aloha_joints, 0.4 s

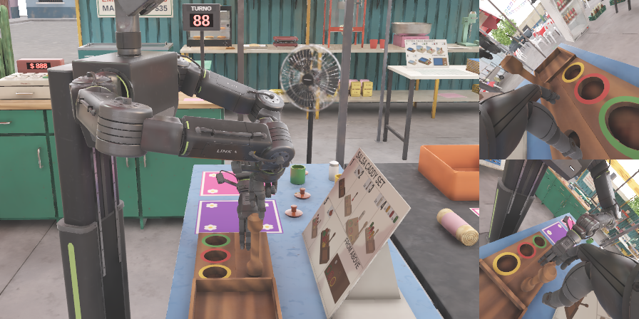R joints 92 52 -102 92 128 -74 -87, 469 -195 210, 1 0 -100, -46 89 -1, 52, tips 13 7 105, 20 72 106, 5 72 105, -8 34 55, -18 33 50. L joints 69 24 -103 108 47 -42 27, 395 -64 67, 0 0 -100, -34 94 0, 81, tips 13 11 103, 20 -89 104, 6 -89 105, -9 -34 55, -18 -33 50. Torso joints 818. Base. Camera 768 -1231 670, -30 90 -31, 95 31 0
[1.196, 0.425, -1.796, 1.879, 0.827, -0.733, 0.477, 1.00, 0.013, 0.011, 0.103, 0.020, -0.089, 0.104, 0.006, -0.089, 0.105, -0.009, -0.034, 0.055, -0.018, -0.033, 0.050, 1.610, 0.907, -1.781, 1.606, 2.237, -1.295, -1.512, 0.65, 0.013, 0.007, 0.105, 0.020, 0.072, 0.106, 0.005, 0.072, 0.105, -0.008, 0.034, 0.055, -0.018, 0.033, 0.050, 0.818, 0.000, 0.000, 0.000]

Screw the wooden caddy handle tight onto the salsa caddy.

[1.176, 0.421, -1.801, 1.859, 0.805, -0.719, 0.476, 1.00, 0.013, 0.011, 0.103, 0.020, -0.089, 0.104, 0.005, -0.089, 0.105, -0.009, -0.034, 0.054, -0.018, -0.033, 0.049, 1.649, 0.850, -1.856, 1.630, 2.270, -1.295, -1.590, 0.64, 0.013, 0.007, 0.105, 0.020, 0.072, 0.106, 0.005, 0.072, 0.105, -0.008, 0.034, 0.055, -0.018, 0.033, 0.050, 0.818, 0.000, 0.000, 0.000]
